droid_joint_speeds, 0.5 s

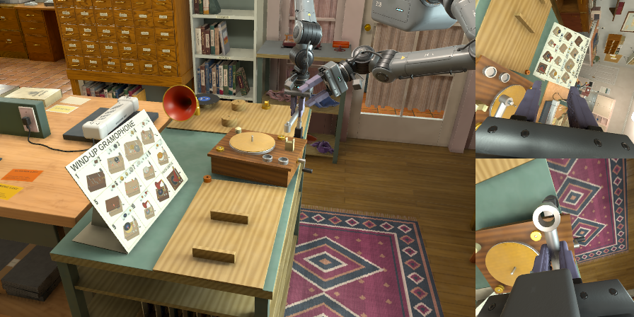R joints 94 -10 -126 78 -55 11 -54, 451 63 204, 1 -1 -100, -81 58 -1, 17. L joints 40 69 -80 131 25 -60 -30, 506 256 344, 88 2 -47, 47 -7 88, 43. Torso joints 655. Base. Camera 1021 1378 798, -22 -85 -49, -97 26 -1

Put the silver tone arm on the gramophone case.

[-0.10, 0.01, 0.05, -0.06, -0.06, -0.08, -0.07, 1.00, 0.00, 0.00, 0.00, 0.00, -0.01, 0.00, 0.01, 0.54, -0.002, 0.000, 0.000, 0.000]
